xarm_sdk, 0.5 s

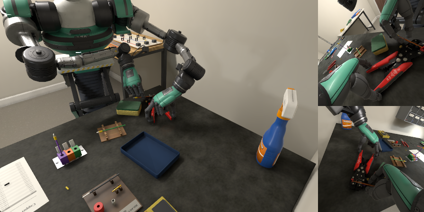R 348 194 26, 9 33 -94, 94 -33 -2, 3, tips 15 33 124, 16 58 126, 7 43 68, -10 41 59, -22 40 54. L 519 206 17, 1 -3 -100, 23 97 -2, 84, tips 15 2 125, 24 -96 126, 7 -98 125, -10 -42 56, -22 -42 51. Base. Camera 1059 -68 457, -76 36 -54, 43 90 0
right.set_servo_cartesian([347.9, 194.0, 26.1, -178.6, -20.1, 70.2])
right.set_gripper_position(22)
right.move_thumb(15.2, 33.2, 124.1)
right.move_index(15.8, 57.9, 126.3)
right.move_middle(6.9, 43.5, 67.9)
right.move_ring(-10.3, 41.2, 59.5)
right.move_little(-21.9, 40.4, 54.3)
left.set_servo_cartesian([519.0, 206.2, 16.8, -178.6, 1.0, 166.8])
left.set_gripper_position(741)
left.move_thumb(15.4, 1.6, 125.1)
left.move_index(23.7, -96.4, 125.7)
left.move_middle(6.6, -97.7, 125.4)
left.move_ring(-9.8, -42.1, 56.0)
left.move_little(-21.9, -42.0, 51.0)
base.move(0.0, 0.0, 0.0)

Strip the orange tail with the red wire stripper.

right.set_servo_cartesian([349.3, 193.4, 42.3, -178.6, -20.3, 70.2])
right.set_gripper_position(41)
right.move_thumb(15.3, 33.9, 124.1)
right.move_index(15.6, 62.1, 124.8)
right.move_middle(6.2, 43.4, 74.1)
right.move_ring(-10.2, 40.4, 65.9)
right.move_little(-21.2, 39.3, 59.8)
left.set_servo_cartesian([519.2, 206.1, 16.8, -178.6, 1.0, 166.9])
left.set_gripper_position(608)
left.move_thumb(15.5, -13.6, 125.9)
left.move_index(23.4, -88.5, 126.8)
left.move_middle(6.2, -90.3, 125.7)
left.move_ring(-9.9, -42.3, 55.8)
left.move_little(-21.6, -42.1, 50.8)
base.move(0.1, -0.1, 0.0)
